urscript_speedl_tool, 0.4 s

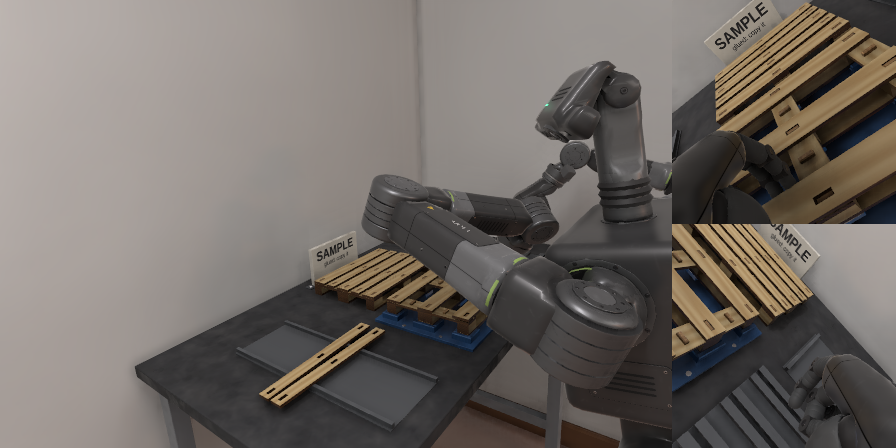R 490 376 1151, 0 100 0, -91 0 41, 27, tips 16 18 107, 16 76 108, 6 44 74, -10 40 66, -22 39 59. L 292 444 904, 1 100 5, 76 2 -65, 32, tips 16 -23 125, 23 -70 125, 7 -70 125, -10 -43 56, -22 -42 51. Base. Camera 502, -2 27 96, 100 8 0

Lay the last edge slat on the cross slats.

speedl(in_tool([0.000, 0.000, 0.000, 0.00, 0.00, 0.00]), a=5) # right
rq_move(183) # right
set_thumb([0.000, 0.000, 0.000]) # right
set_index([0.000, 0.000, 0.000]) # right
set_middle([0.000, 0.000, 0.000]) # right
set_ring([0.000, 0.000, 0.000]) # right
set_little([0.000, 0.000, 0.000]) # right
speedl(in_tool([0.003, 0.002, 0.007, 0.00, 0.00, 0.00]), a=5) # left
rq_move(210) # left
set_thumb([0.000, 0.000, 0.000]) # left
set_index([0.000, 0.000, 0.000]) # left
set_middle([0.000, 0.000, 0.000]) # left
set_ring([0.000, 0.000, 0.000]) # left
set_little([0.000, 0.000, 0.000]) # left
set_base([0.000, 0.000, 0.000])
